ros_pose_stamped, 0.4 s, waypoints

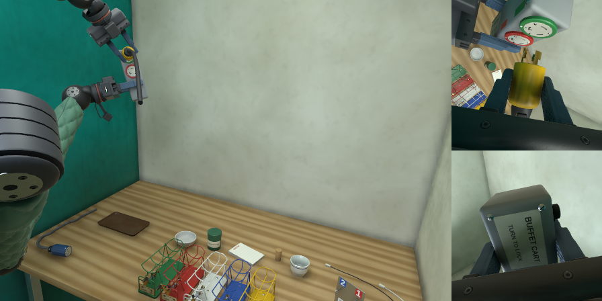R 681 -596 609, -18 -96 22, 94 -24 -26, 56. L 614 -549 712, 24 -61 -76, -8 -79 61, 37. Camera -441 -297 747, 82 -48 -31, -49 -87 4
right_pose: {position: {x: 0.6812, y: -0.5961, z: 0.6086}, orientation: {x: 0.423, y: 0.457, z: -0.663, w: 0.415}}
right_gripper: {position: 0.0561}
left_pose: {position: {x: 0.6136, y: -0.5487, z: 0.7118}, orientation: {x: 0.938, y: 0.002, z: 0.125, w: 0.323}}
left_gripper: {position: 0.0367}

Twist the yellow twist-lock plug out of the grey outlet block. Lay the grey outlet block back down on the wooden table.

right_pose: {position: {x: 0.7163, y: -0.6332, z: 0.5547}, orientation: {x: 0.508, y: 0.433, z: -0.631, w: 0.396}}
right_gripper: {position: 0.0457}
left_pose: {position: {x: 0.6149, y: -0.5487, z: 0.7117}, orientation: {x: 0.938, y: 0.003, z: 0.121, w: 0.324}}
left_gripper: {position: 0.0010}
